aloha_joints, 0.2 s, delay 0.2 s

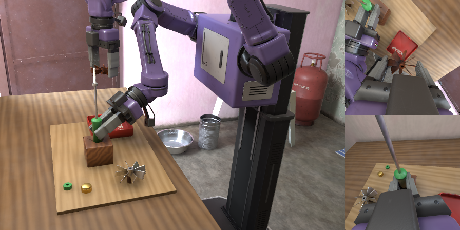R joints 113 -16 59 84 30 65 -88, 548 205 98, 82 28 -50, 33 -94 0, 21. L joints 154 -9 25 84 20 -82 81, 505 39 215, 0 0 -100, 49 -87 0, 77. Torso joints 656. Base. Camera 633 1028 521, -31 -86 -41, -95 31 5
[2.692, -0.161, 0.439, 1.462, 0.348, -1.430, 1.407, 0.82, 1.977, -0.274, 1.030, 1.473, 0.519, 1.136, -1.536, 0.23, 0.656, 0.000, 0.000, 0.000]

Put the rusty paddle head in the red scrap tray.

[2.556, -0.206, 0.432, 1.561, 0.217, -1.135, 1.545, 0.77, 1.974, -0.275, 1.029, 1.471, 0.517, 1.135, -1.535, 0.00, 0.657, 0.000, 0.000, 0.000]
